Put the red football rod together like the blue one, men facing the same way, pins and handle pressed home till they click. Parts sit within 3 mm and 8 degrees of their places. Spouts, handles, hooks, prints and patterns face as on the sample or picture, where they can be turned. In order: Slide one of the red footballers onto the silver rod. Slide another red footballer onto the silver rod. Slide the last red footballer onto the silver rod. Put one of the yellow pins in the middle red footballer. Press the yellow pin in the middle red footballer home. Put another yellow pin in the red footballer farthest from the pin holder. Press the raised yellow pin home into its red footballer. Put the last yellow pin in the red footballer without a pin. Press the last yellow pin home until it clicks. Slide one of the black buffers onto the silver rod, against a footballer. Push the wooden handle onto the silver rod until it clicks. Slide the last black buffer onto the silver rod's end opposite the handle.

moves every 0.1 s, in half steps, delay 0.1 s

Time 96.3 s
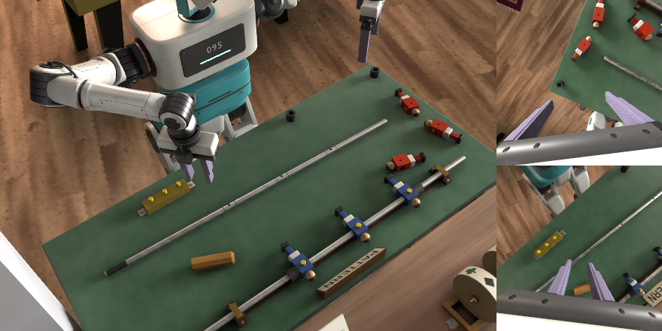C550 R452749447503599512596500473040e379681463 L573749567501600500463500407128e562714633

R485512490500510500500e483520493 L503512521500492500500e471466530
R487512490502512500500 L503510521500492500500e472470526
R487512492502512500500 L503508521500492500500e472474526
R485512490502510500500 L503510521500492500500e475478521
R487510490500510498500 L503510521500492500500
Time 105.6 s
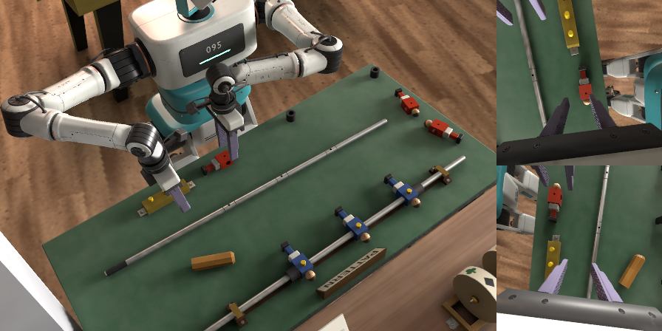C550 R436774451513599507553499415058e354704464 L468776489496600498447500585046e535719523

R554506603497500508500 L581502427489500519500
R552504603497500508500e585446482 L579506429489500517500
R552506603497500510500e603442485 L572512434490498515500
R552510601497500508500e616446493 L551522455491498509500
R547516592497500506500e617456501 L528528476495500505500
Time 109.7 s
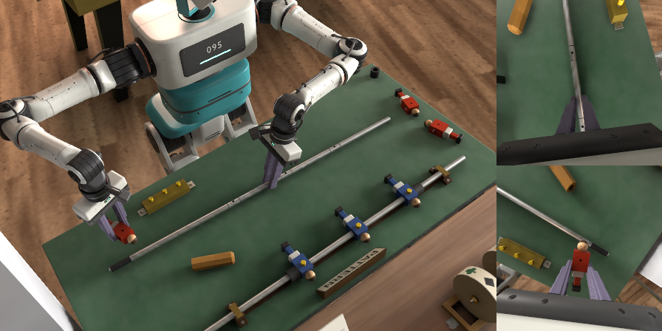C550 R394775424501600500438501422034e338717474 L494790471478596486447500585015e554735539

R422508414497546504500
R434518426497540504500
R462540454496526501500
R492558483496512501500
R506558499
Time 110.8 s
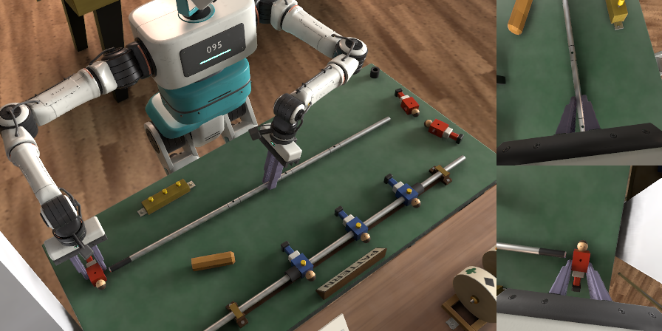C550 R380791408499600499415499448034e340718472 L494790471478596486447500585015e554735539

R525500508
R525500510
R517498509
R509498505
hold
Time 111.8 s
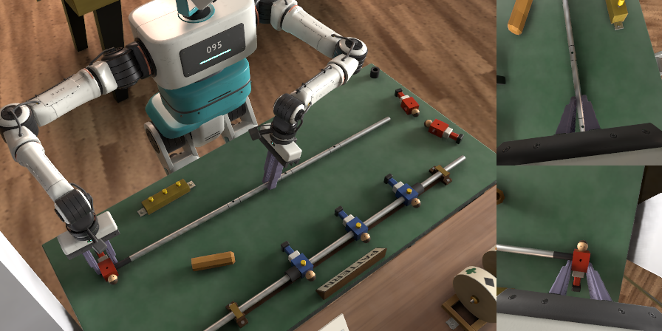C550 R388791412499600499415499448034e341718471 L494790471478596486447500585015e554735539

R584500551
R587500555
R587500555e532478476
R589500555 Le502494500
R589500554
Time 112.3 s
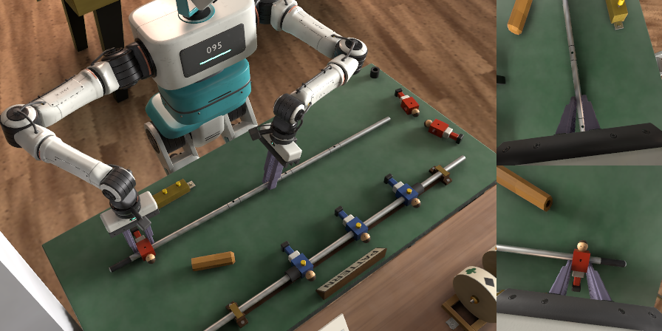C550 R412791426499600499415498448034e347714466 L494790471478596486447500585015e554735539

R587502555
R587500555
R587500555
R587500553
R589500554
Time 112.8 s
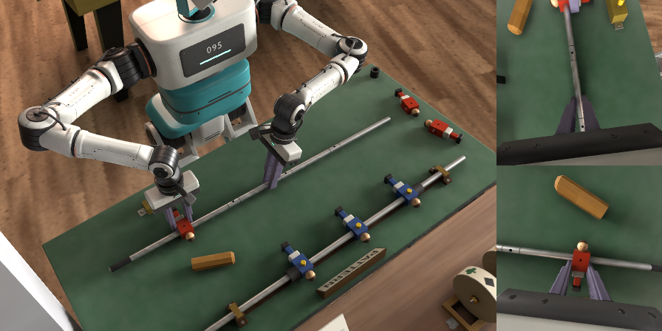C550 R436791441498600499415498448034e363708457 L494790471478596486447500585015e554734539

R589500555e584480476
R587500555e585480482
R582500550e583484488
R567500540
R548500529
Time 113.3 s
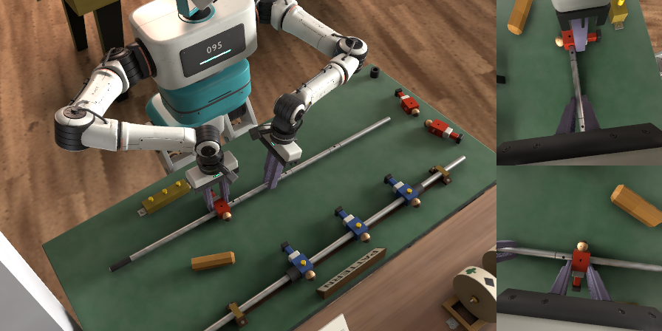C550 R461791457499600499415498448034e390703451 L494790471478596486447500585015e554734539

R524500516
hold
R500498500
hold
hold
R506500503
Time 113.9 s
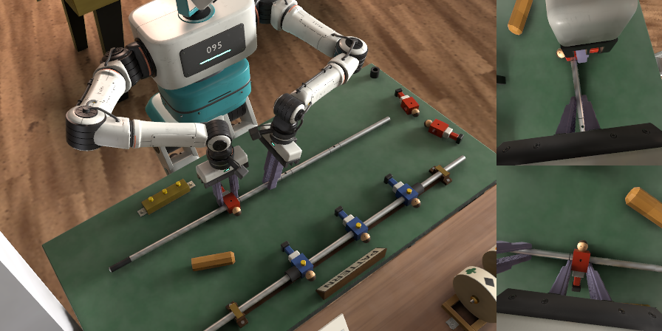C550 R464791459499600499415499448034e394703450 L494790471478596486447500585015e554734539

R509500505
R507500505 L500498500500502500500
R502500502500498500515 L498500500500502500515
hold
hold
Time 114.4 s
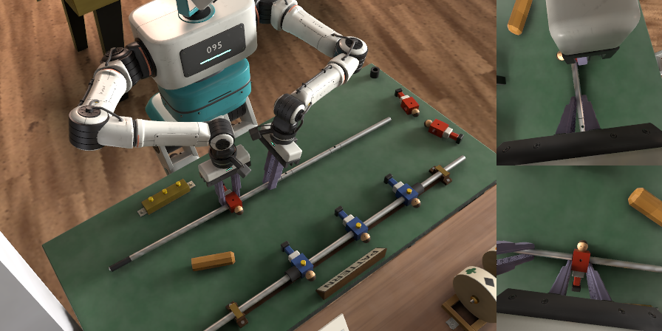C550 R466792460499600499415499447034e395703450 L494790470478596486447500585015e554734539

hold
hold
hold
R500496500 L502498500
R500480500 L500484500
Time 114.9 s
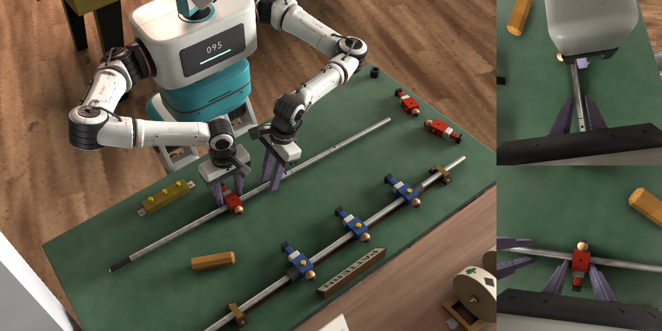C550 R466792460499600499415499447049e395703450 L493790471477596486448500585030e554734539

R500464500 L500468500
R500460500 L500464502
R500462500500500500491 L502464502500500500528
R502454498500496500500 L506456503500498500500
R506446501498486500500 L521450509502492498500
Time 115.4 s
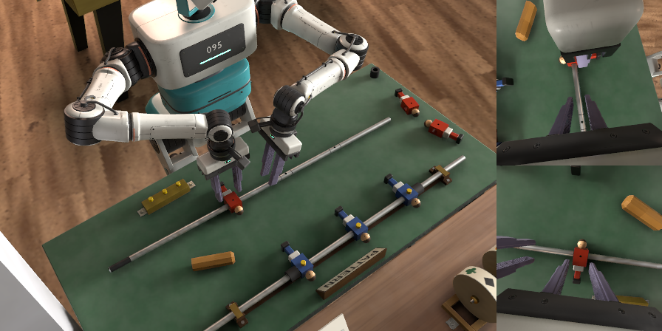C550 R466782460499600499415499447049e393698452 L494781471477596486447500585030e555729539

R514462502497460495500 L556462528503480496500
R524484502495438493500 L592482550503470494500
R528498502493428493500e504504499 L611496559505464495500e557490581
R530500504493424491500e502506498 L613502559507462495500e550490584
R527500506496424489500e497514495 L611502559507462495500e542494585
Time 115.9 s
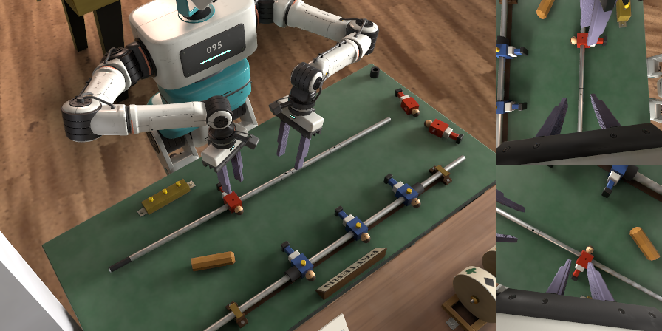C550 R471775460505600496445499417040e394697452 L512774480484597484431501572058e564726551

R527502506497426490500e495518493 L610504561507464495500e536498584
R527502506499426490500e497520493 L610504561508464497500e528498583
R529500508502424488500 L610502561508462497500e522498582
R527504508502426488500 L610502561509462495500e517494577
R525510508503432490500 L610502561509462495500
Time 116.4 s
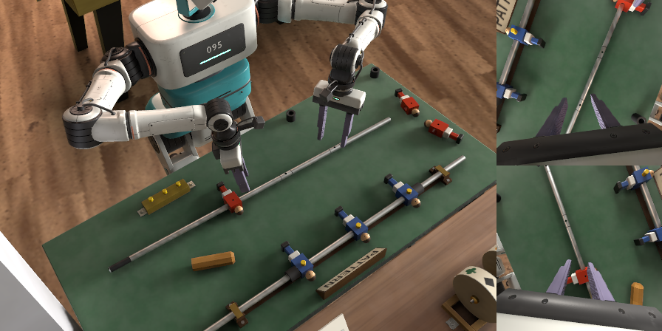C550 R478775462516599502515500401040e393702451 L543775497493599486409500542058e574725575

R517522507503450494500 L610502561508464497500
R512528504501468496500 L610502561506464499500
R504520503 L610502563506462499500
R500508500500496498500 L610502563508462497500
L608502560508462497500
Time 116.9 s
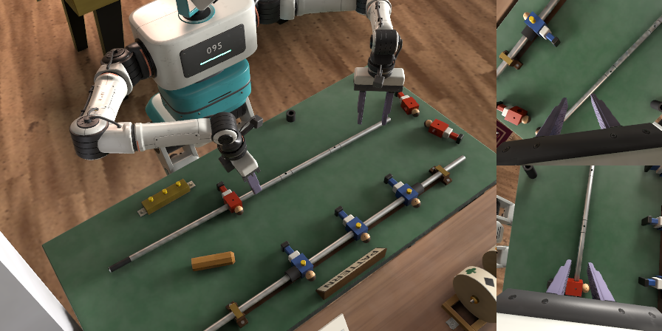C550 R483780464519597511553500415040e395709449 L577776516499600492400499503058e575725596

R500500500 L608502560508462499500e498494526
L606506560508464501500e499492518
L599512557508468499500e499496510
L571522541506476499500e499502504
L539528522502486498500
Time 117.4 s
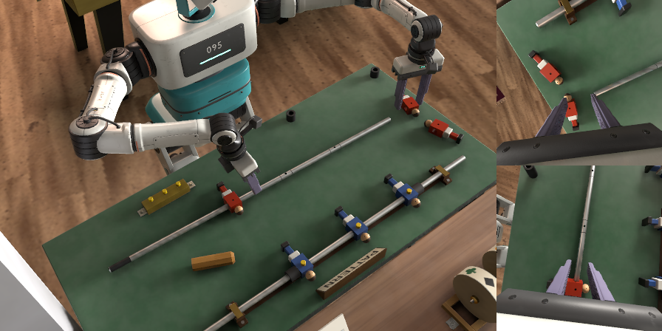C550 R483780464520597512553499415040e395709449 L605778533500600499405499470058e575724601

L517520509502494498500
hold
hold
hold
R500524500 L500524500
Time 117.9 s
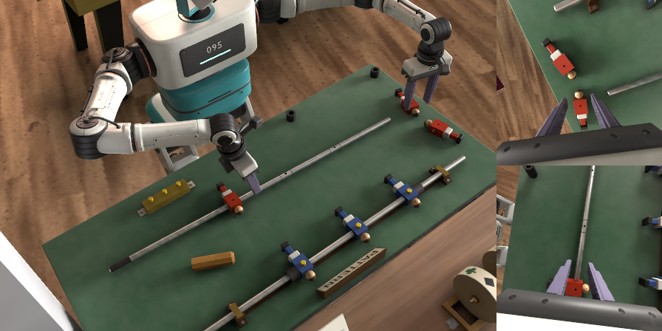C550 R483781464520597512553499415040e395709449 L608781535500600500406500466058e575724601

R500546498 L500548500
R500548500 L500552500
R500536500500502500460 L500538500498500500460
R500522500 L500520502498500500460
R500506500500500500500 L500506500500500500460
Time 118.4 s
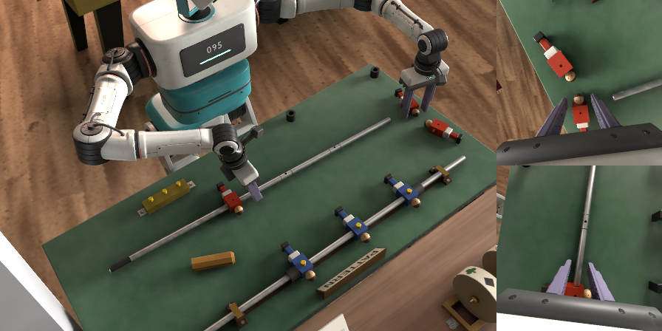C550 R483790463519597512553500415040e395713448 L608791535500600500406500466058e574727602

hold
hold
L500500500500500500464
L500494500
R500498500503500496500 L500470500
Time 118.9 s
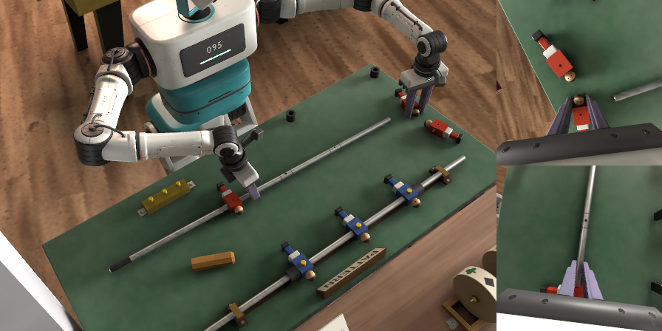C550 R483791463519597512553500415015e396714448 L608792535500600500406500466034e574727602

R500494500505500495500 L496442497500496500500
R500494500503500494500 L475430488500482498500
L458440480503470496500
L459488478502472498500
L466538481500482500500
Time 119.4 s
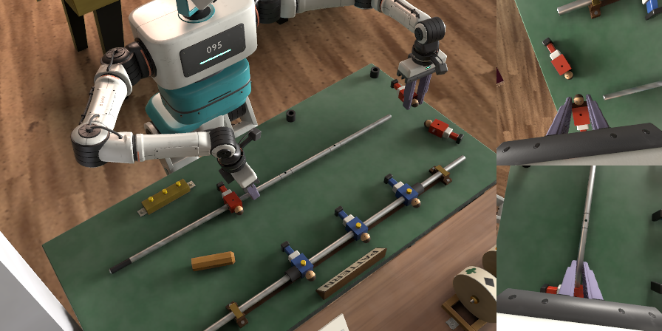C550 R482790463522597513553500415015e394714448 L604778532502600500411502454034e575724600

L476556486
L485550492e500508502
L492528497
hold
hold
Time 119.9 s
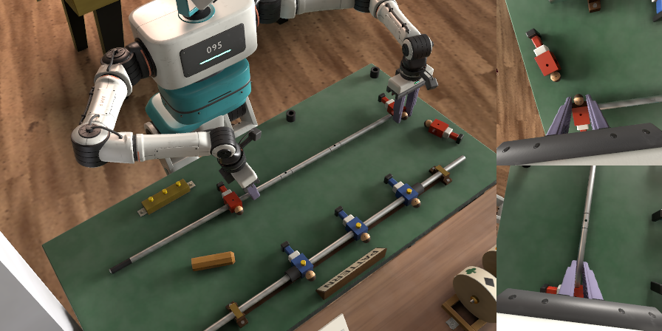C550 R483790463522597513553500415015e394714448 L598789529502600501415502447034e575727600

R500498500 L500500500
L498500500
L491500493
L486500486
L484500487
L485500492
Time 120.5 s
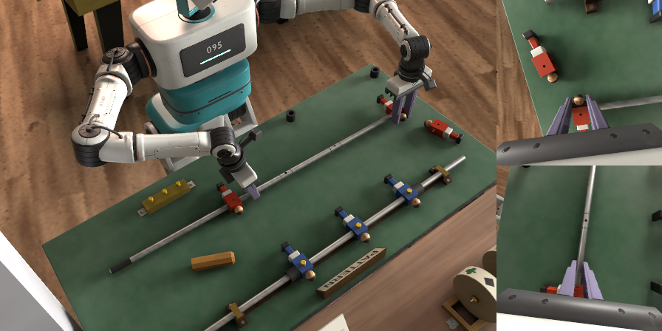C550 R483790463522597513553500415015e394714448 L596789527502600501415502447034e575727599

L491500495
hold
hold
hold
L500500500
L504500503
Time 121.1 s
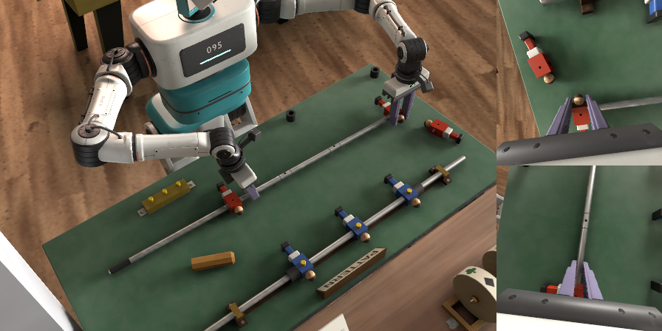C550 R482790463521597513553500415015e393714448 L595789526503600501415503448034e575727598

L507500505
L507502505
L502500502
L494500497
L491500495
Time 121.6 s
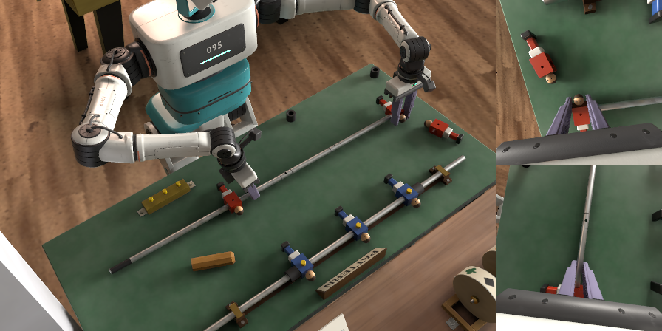C550 R483790463522597513553500415015e394714448 L596789527502600501415502447034e575727599

L491500495
hold
hold
L498500500
hold
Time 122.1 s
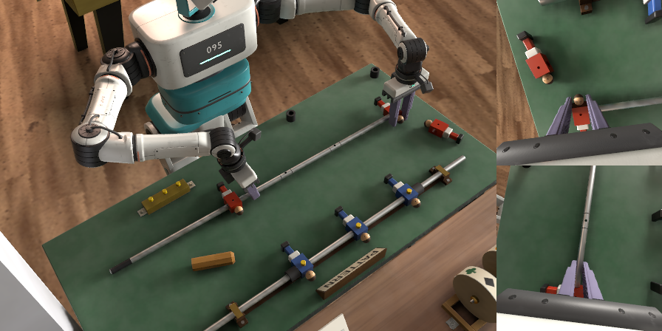C550 R483790463522597513553500415015e394714448 L594790526502600501415502448034e575728598

L496498497
L476500484
L450500470
L427500457502500500500
L413500447e501502452
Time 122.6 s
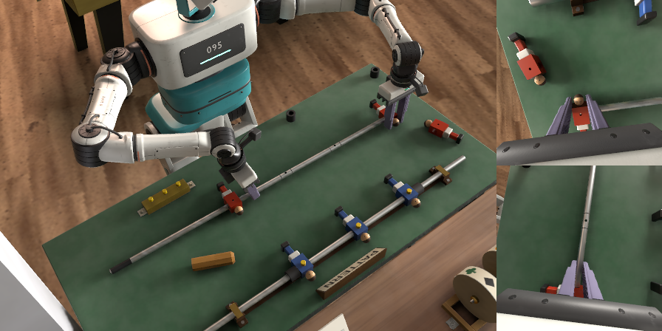C550 R483790463522597513553500415015e394714448 L589790522502600501415502447034e575728596

L407500442e500498447
L407500442
L407500442
L407502444
L407502444
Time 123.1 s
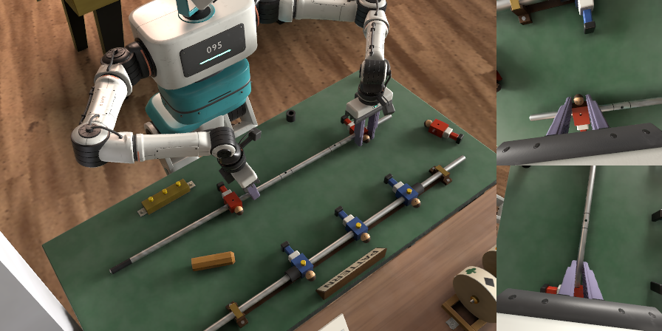C550 R483790463522597513553500415015e394714448 L563790507502600501415502447034e574729580

L407500444e480500426
L407500444
L407500444
L409502444
L409502444
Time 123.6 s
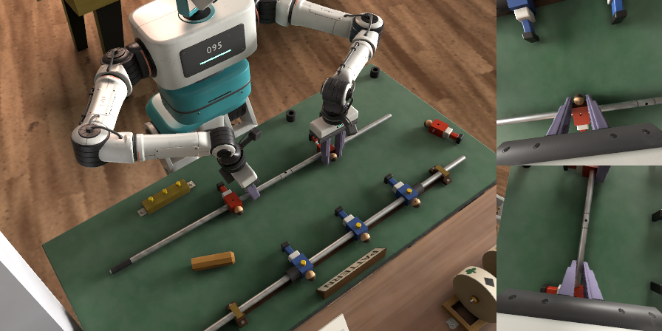C550 R483790463522597513553500415015e394714448 L538790491502600502415503447034e568730558

L409500444
L411500446e448494430
Re496492501 L428500455
L448498468
L474498484
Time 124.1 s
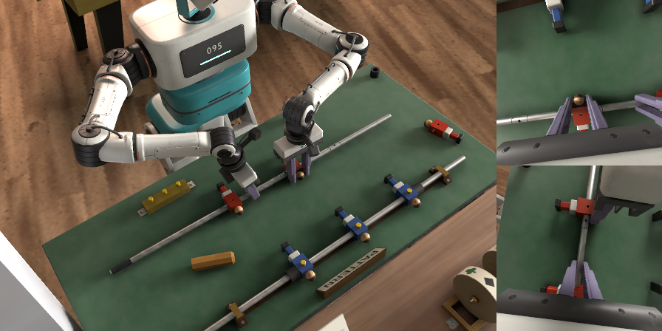C550 R483790463522597513553500415015e394714448 L514791476502600502415503447034e554730538

L493500495
hold
hold
L494498497
L489498494
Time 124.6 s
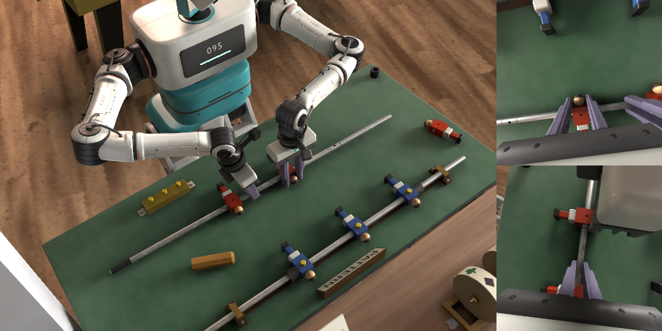C550 R483790463522597513553500415015e394713448 L510791474502600501415502447034e551730535

L491498495
L498500500500500500540
L500500500500500500540
L500500500500500500540
L500498500500500500540
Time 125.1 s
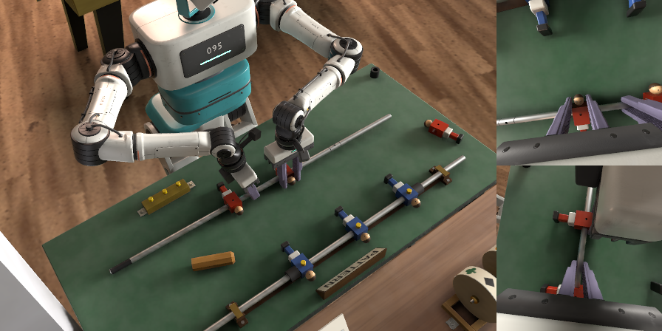C550 R483790463521597513553500415015e394713448 L509791473502600501415502448049e550730534

L500500502500500500539
hold
L500500500
hold
L502496500
L511482508
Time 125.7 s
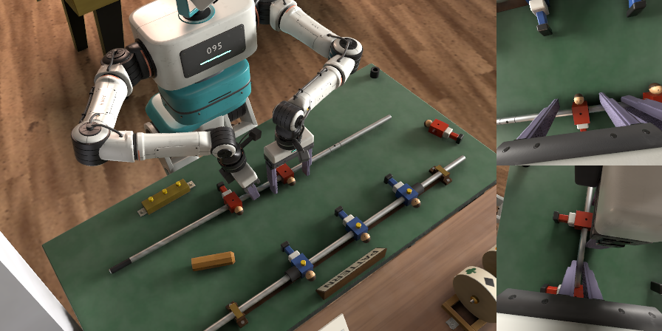C550 R483790463521597513553500415015e394713448 L509791473502600501415502448099e550730534

L522468515
R500500500500500500500 L526464516
R500500500500500502500 L524466516
R500500500 L530466518
R500500500500500500500 L541464524500500500460
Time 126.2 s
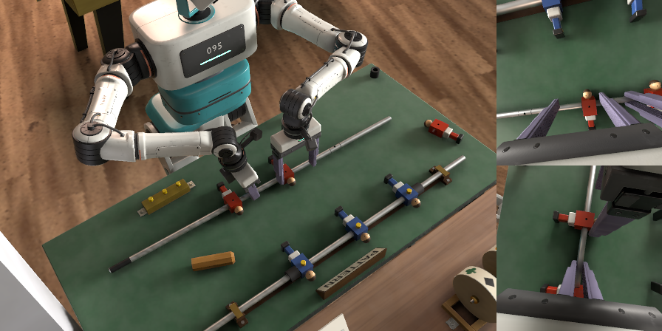C550 R483791463520597512553500415015e395713448 L515783477502600501415502448099e555726539

L566464532500498500460
L590466537500496500460
L604480537500494500500e543488565
L608496534502492500476e539494566
L612502533502490500500e531500561
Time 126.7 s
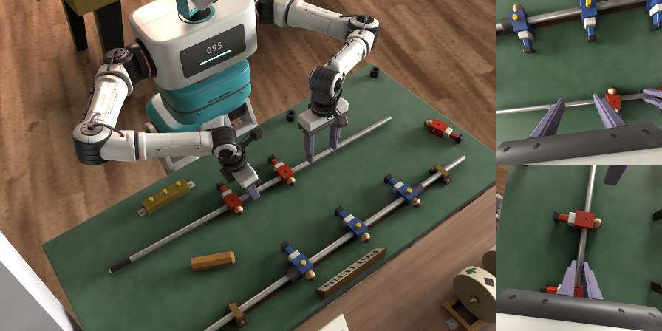C550 R483791463520597512553500415015e395713448 L534775485501600500416501445060e565724552

L612504533500490500500e526502556
L613502531500490500500e522498554
L613502531500490500500
L612502533500490500500
L612502533500490498500
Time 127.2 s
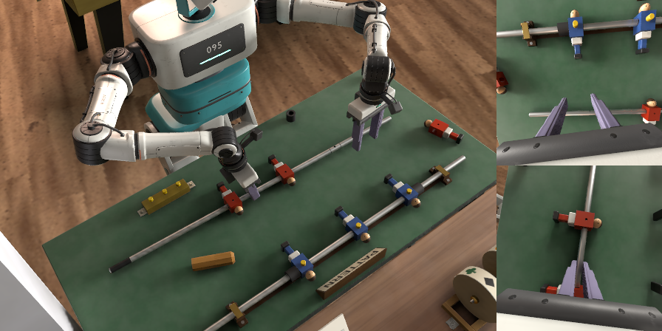C550 R483791463520597512553500415015e395713448 L569775495500600501423500437058e572724569

L615502531500492498500
L613502531500492498500
L613502531498490498500
L611502530498490500500
L609506530500490498500e495486481
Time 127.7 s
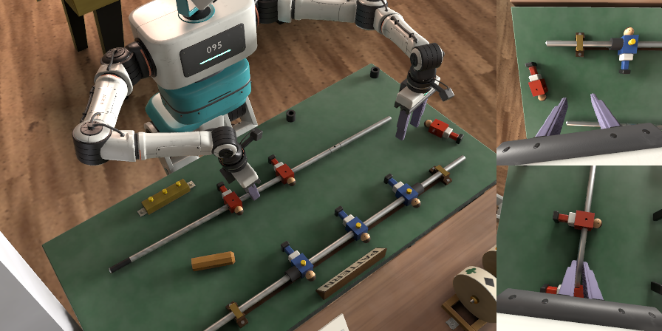C550 R483791463520597512553500415015e395713448 L601776504499600500428500430058e573723572

L599512527500492498500
L572520519
L541528510500498498500
L518518501501498496500
L504506499
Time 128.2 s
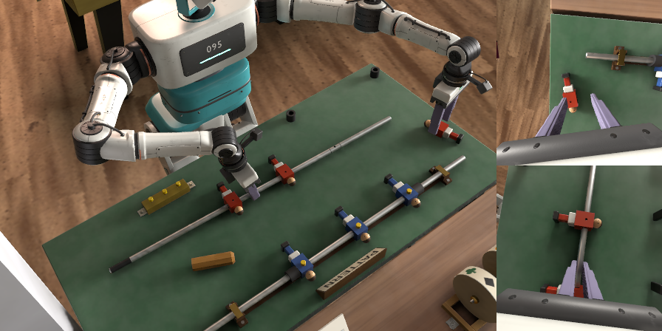C550 R483791463520597512553500415015e395713448 L620781510499600500432499427058e571722566

hold
hold
L515508506500498500500
L529520512500496500500
L527534510
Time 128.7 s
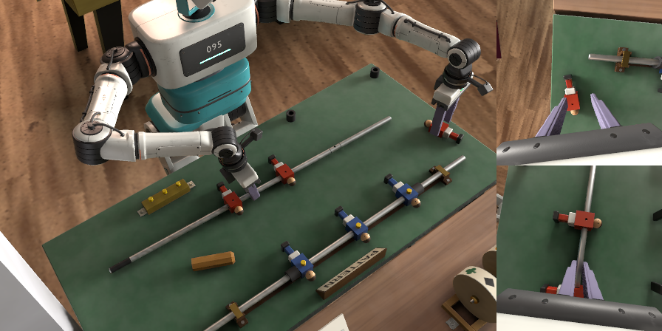C550 R483791463520597512553500415015e395713448 L622782511500600500433500426058e571722566

L518540505
L510536503
L504528501500498500460
L502516500500498500460
L500504498500500500460
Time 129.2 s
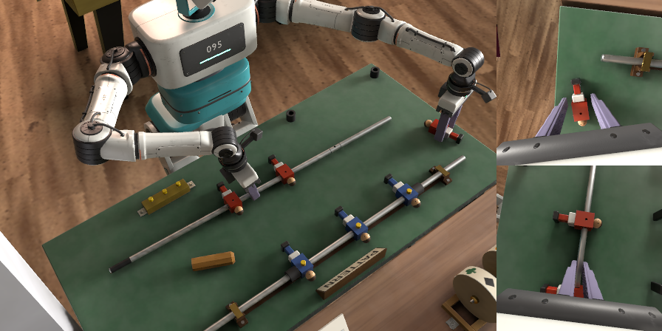C550 R483791463520597512553500415015e395713448 L626791513500600500434500425058e570726562

L500498500
L500498500498500500460
hold
L500496500500500500500
L498470500
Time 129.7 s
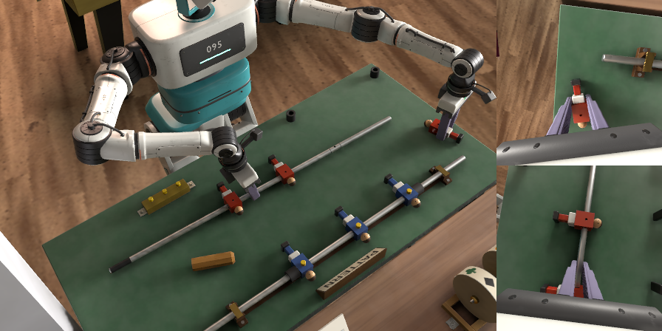C550 R483791463520597512553500415015e395713448 L626792512500600500434500425034e570726563

L498444502500504500500
L493430507500522500500
L486432512500544500500
L481458517502560500500
Re500502500 L479488521502572500500e513496546
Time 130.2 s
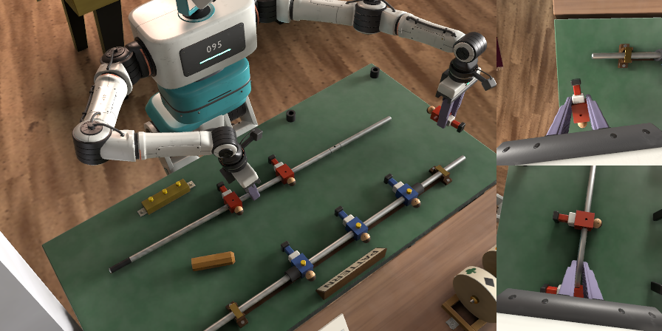C550 R483791463520597512553500415015e395713448 L624778514501600499422500437034e571721566

L477500521500576502500e513498548
L474500523500576502500
L475500521500576500500
L477500521500576500500
L477498521500576502500
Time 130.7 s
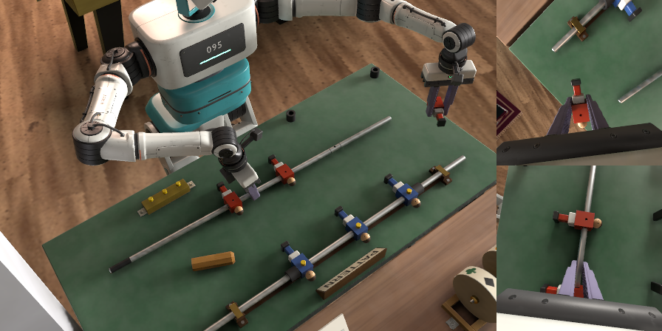C550 R483791463520597512553500415015e395713448 L618776520501600500400501504034e574721580

L476500523502576502500
L476500523502576500500
L477500521500576500500
Re500502500 L477498521500578502500e501496535
L477498521500578502500
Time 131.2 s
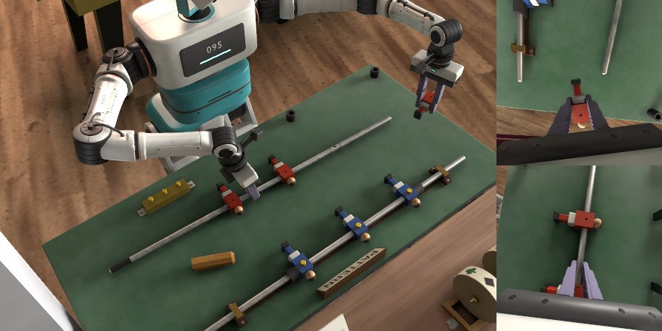C550 R483791463520597512553500415015e395713448 L611776526501600500429500571034e575723590

L477498521500576500500
L477500521500576500500
L477500521500576500500
L477500521500576500500
L477500521502576502500
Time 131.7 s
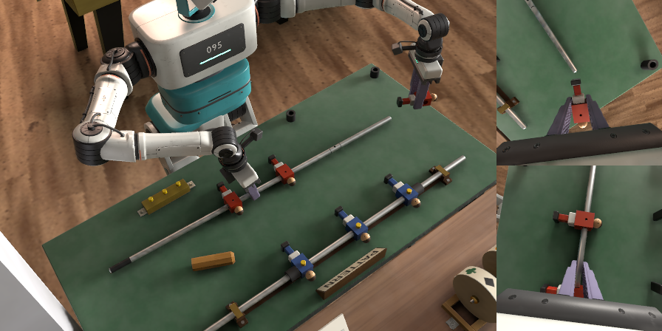C550 R483791463520597512553500415015e395713448 L604776532501600500503500600034e575723601

L477498521502576502500
L477498521500578500500e496496530
L476500523500576500500e493496531
L475510519500570502500e496500528
L478522513500560502500e497506522
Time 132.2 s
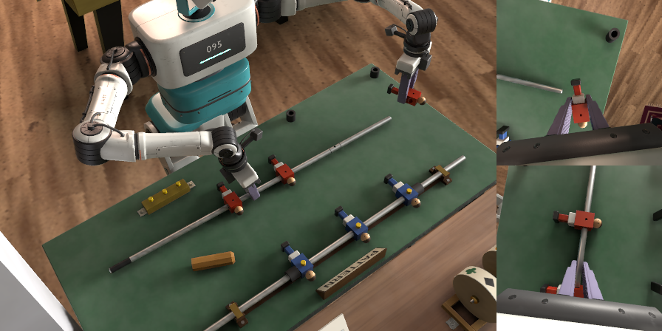C550 R483791463520597512553500415015e395713448 L598775537501600500564500576034e574723607

L481542505500538500500e496508516
L482558497500516500500e499510508
L485558494e500508500
L489548492
L495528495500500500500
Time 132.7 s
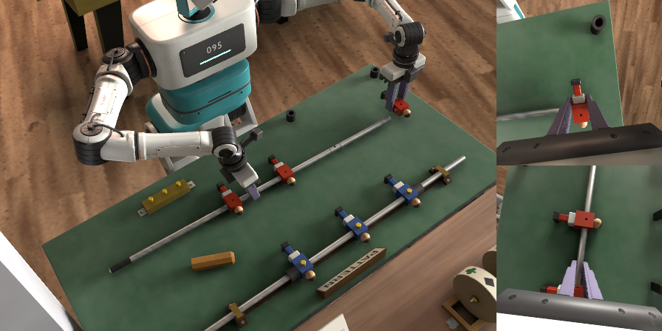C550 R483791463520597512553500415015e395713448 L593789538500600500585500553034e573725610

L498508500
hold
hold
L491502495
L481504489
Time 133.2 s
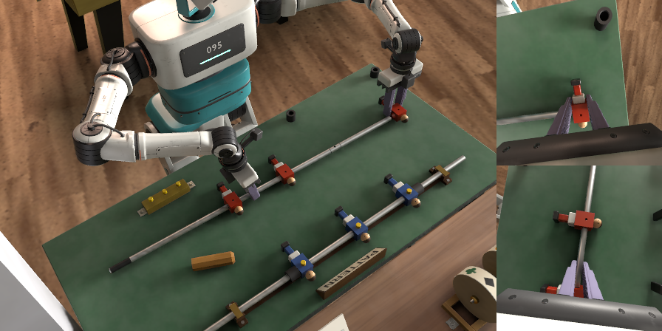C550 R483791463520597512553500415015e395713448 L592791538500600500585500553034e573725610

L480504487
L485500490
L493500495
hold
hold
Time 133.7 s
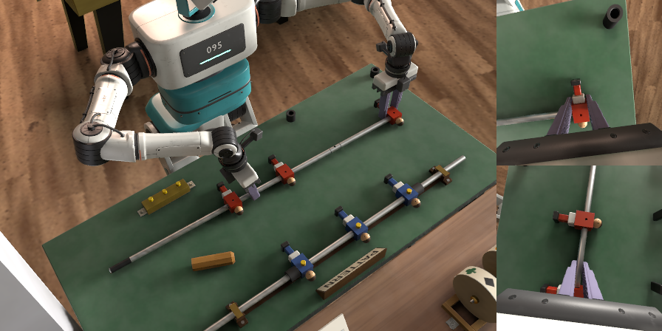C550 R483791463520597512553500415015e395713448 L588792535500600500585500553034e573726609

hold
L478498487
L455498473
L437498460
L424500452
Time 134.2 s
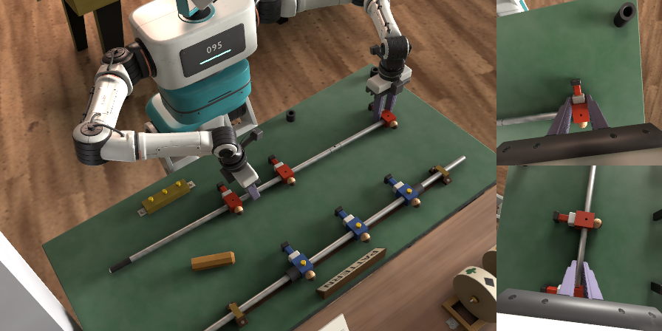C550 R483791463520597512553500415015e395713448 L582792531500600500585500553034e574726607

L416500449
L416498449
L418498450e503502438
L419500448e501496436
L419500448e498504433
